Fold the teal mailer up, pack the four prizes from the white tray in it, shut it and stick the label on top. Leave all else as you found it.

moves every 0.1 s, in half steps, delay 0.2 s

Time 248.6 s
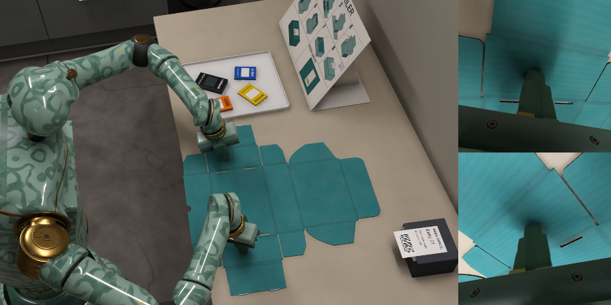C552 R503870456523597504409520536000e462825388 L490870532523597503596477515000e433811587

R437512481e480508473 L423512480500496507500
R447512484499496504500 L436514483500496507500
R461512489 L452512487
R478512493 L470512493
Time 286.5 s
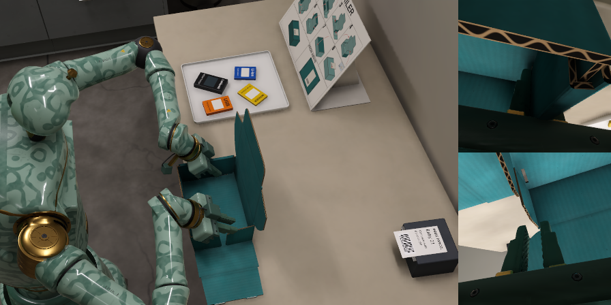C552 R497848459568570520480491598011e459819380 L486867519550586511481498598024e437810581

R471504394514494532500
R471504394515494533493 L499516504505500494500
R471506394516492532500 L501504498494500491500
R471512401519492531500 L503490492487498491496
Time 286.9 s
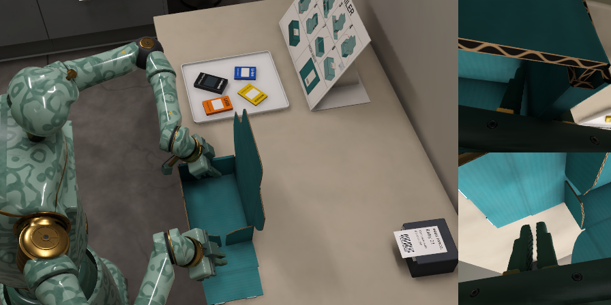C552 R490849435549581532479476595000e437812355 L486867520548586516481493598024e438809580

R470536423525494526500 L503490492492498491500
R469562447533496519500 L501496496498500493494
R474580468537498514500 L501500498
R481586481537500510500 L500500500500500497482
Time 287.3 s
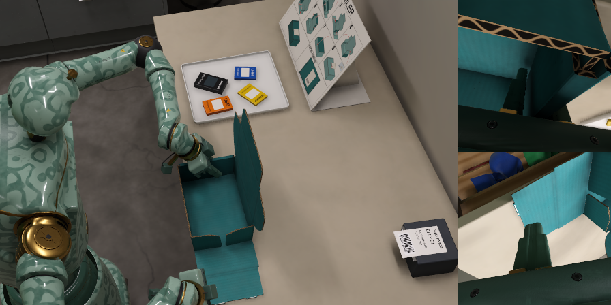C552 R483857416528581551481452586000e411802345 L486866519551585511480500598018e437809582

R492586487532502506500 L500500500
R501578496526502505500 L498502499500500500500
R497550520516500502500 L490502497
R491516543 L480500497
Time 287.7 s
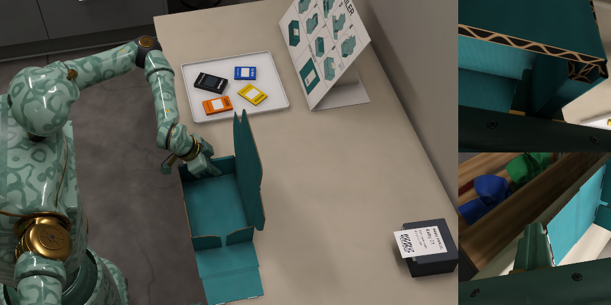C552 R481875414524567570485431571000e412805345 L486866519552585510480501598009e437810582

R489482539500500500500 L483500500
R493456522
R501440516
R505430524 L500500497500498500500
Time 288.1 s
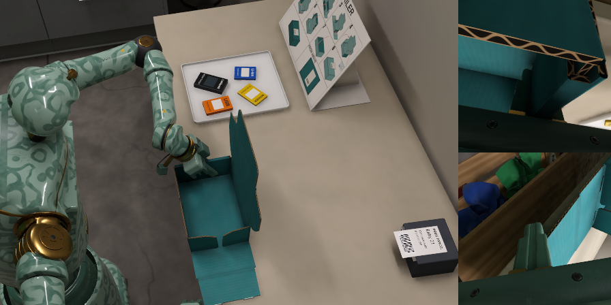C552 R479873420524566571486430570000e413805345 L483866518552585510480500598009e436809582

R504422532491498498500
R498418536482498497500
R497422545476498495500
R497428555473498493500
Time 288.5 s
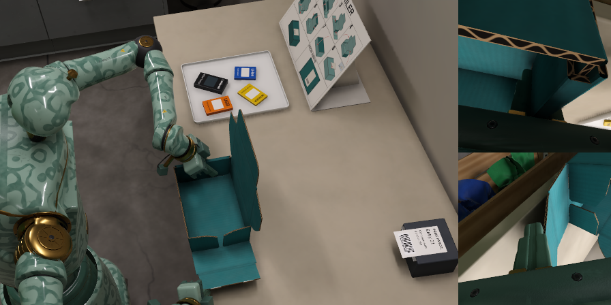C552 R480857426524570567485434574000e413803345 L483866518552585511479500598009e437809582

R501436566470500493500e581522528
R505446574469500492500e608518545
R515456581468502489500e627508566
R522468585468502489500
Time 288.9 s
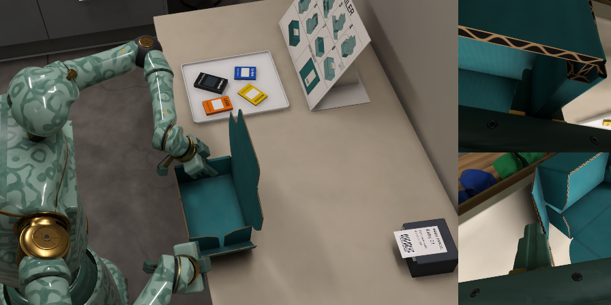C552 R480844440527582551482452586000e429807351 L483866518551585511478500598009e437809581

R525480591468502489500
R528492587469502487524
R531510570469502485500
R534526548470502483540
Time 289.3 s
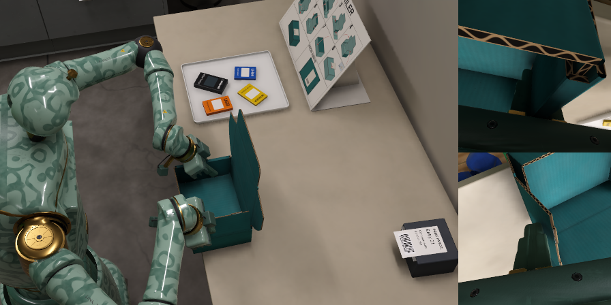C552 R485839456534588533481472594000e450806366 L483866518551585511478500598009e437809581

R539538518475502479540
R538548498481500479525
R528554499489500482500
R517554507495500486504
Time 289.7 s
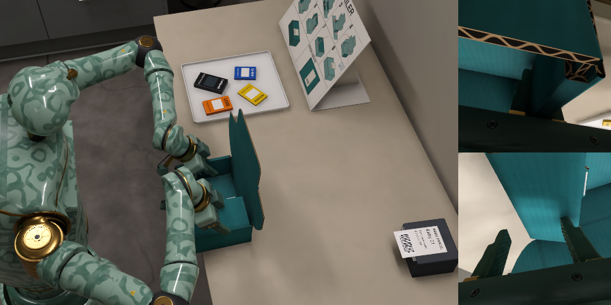C552 R494847464547587513479496598076e464806385 L483866518551585511478500598009e437809581

R506546509
R501538506500500497486
R500532500
R501532496498500499484
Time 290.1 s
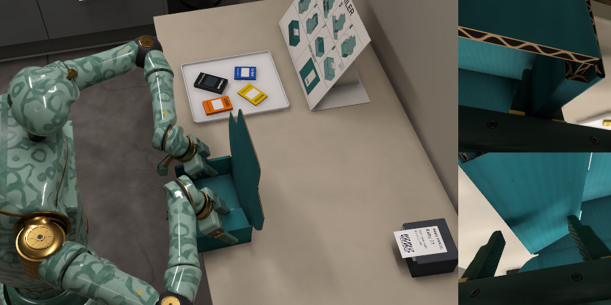C552 R496856465552585511479500598079e465811388 L483866518552585511478500598009e437809581

R499532494
R499528494500500500488
R502520491
R504510488500500500479
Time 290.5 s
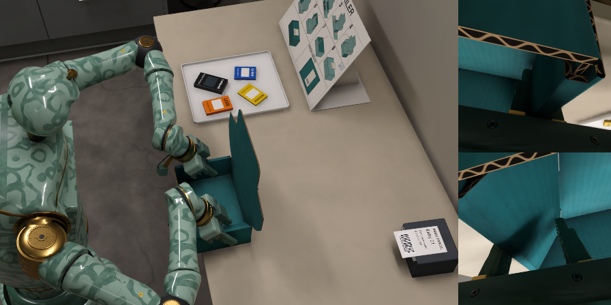C552 R496864465552584511479500598040e464816387 L483866518552585511479501598009e437809581

R503506485
R502508487497502500490 L499500502501502498510
R504508488496502502490
R503508490494502501490 L499500502500500500500
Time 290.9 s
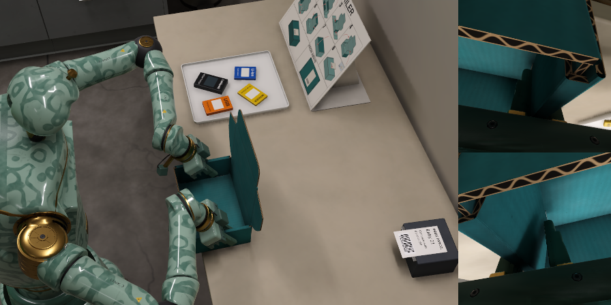C552 R497865463552584513479498598024e463817385 L483866518552585511479500598017e437809582

R502508494494500501490
hold
R501506496
R501504496
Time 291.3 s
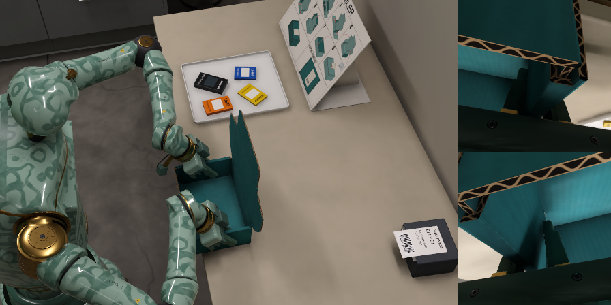C552 R497865462552584513479498598022e462817384 L483866518552585511479500598019e437809582

hold
R501506496
R501514496
R501522496
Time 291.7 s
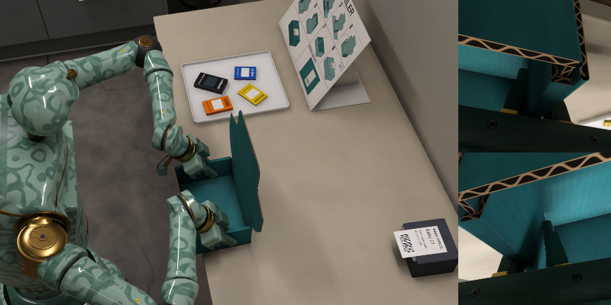C552 R497865462552584513479498598022e462817384 L483866518552585511479500598019e437809582

R501530496
R501538496494502501500
R501544496
R501546496
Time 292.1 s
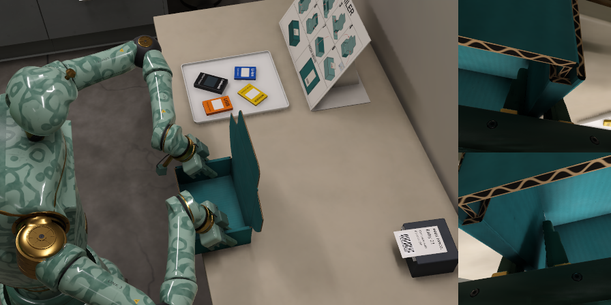C552 R497865462553584513479498598022e462818384 L483866518552585511479501598019e437809582

R502540494496502505490
R501538496495500504490
R501536496495500504490
hold
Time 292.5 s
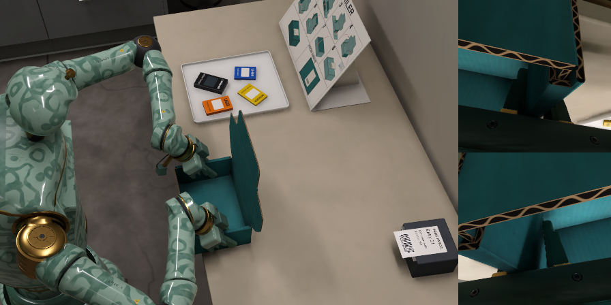C552 R497866462553584513479498598022e462819384 L483866518552585511479501598019e437809582

hold
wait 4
L507502498
hold
hold
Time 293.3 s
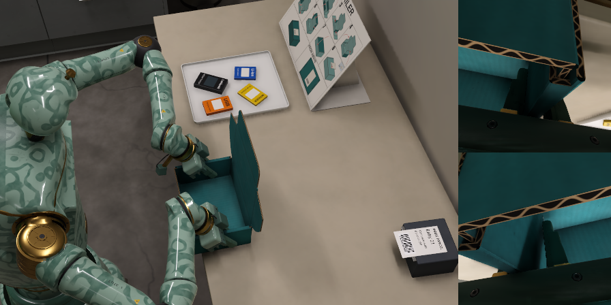C552 R497867462553584513479498598021e462819384 L483866518552585511479500598019e437809582

hold
R501524496
R502512494
R506500492 L503500500
R509492492
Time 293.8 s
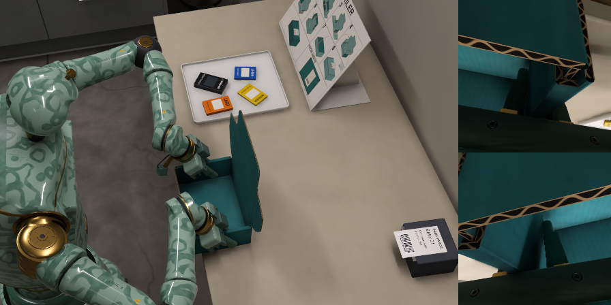C552 R497867462553584513479498598021e462819384 L483866518552585511479500598019e437809581

R508490493496498499491
R502494497497498498492
R500498500498500499492
R500500500
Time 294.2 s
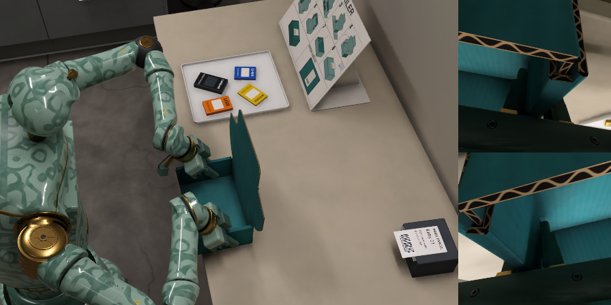C552 R498865461552585512478499598013e462818383 L484866518552585511479500598019e437809581

R500498500498502499496
hold
R497500500500500500496
hold
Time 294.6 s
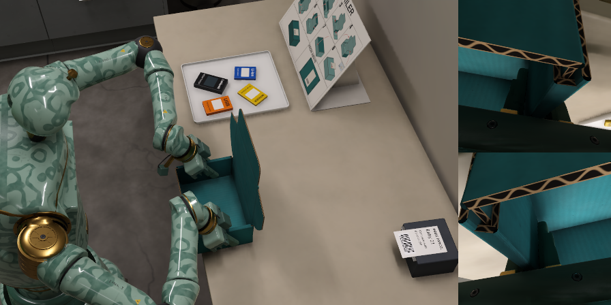C552 R498865461552585511479500598010e462817384 L484866518552585511479500598019e437809581

hold
R500500500
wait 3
R500506500
R500514500
R498518499
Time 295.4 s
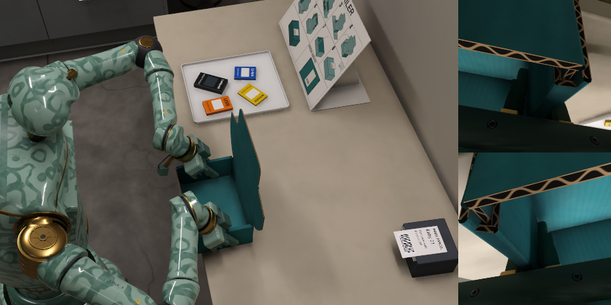C552 R498866461552585512478500598010e462818384 L484866518552585511479500598019e437809581

R497524500
R497530500
R497534500
R497534500
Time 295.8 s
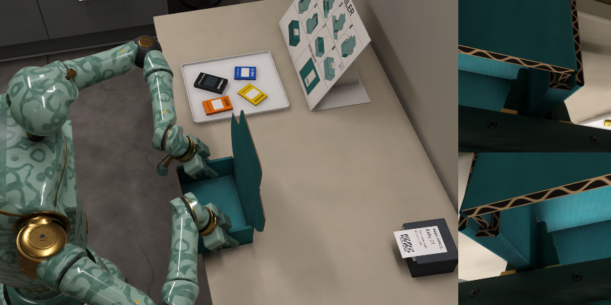C552 R499867461552585511478500598010e462819384 L483866518552585511479500598019e437809581

R503500500500500500500
hold
hold
hold
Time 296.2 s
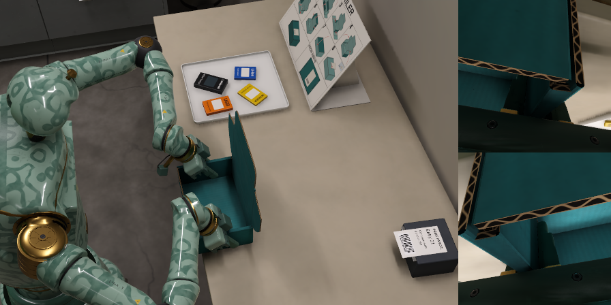C552 R499867461550586511478500598009e462819384 L484866518551585511479500598019e437809581

hold
R499498502501500498517 L504500498500498500481
R499496502 L508500496501498498500
R498492499 L507498498501498498500
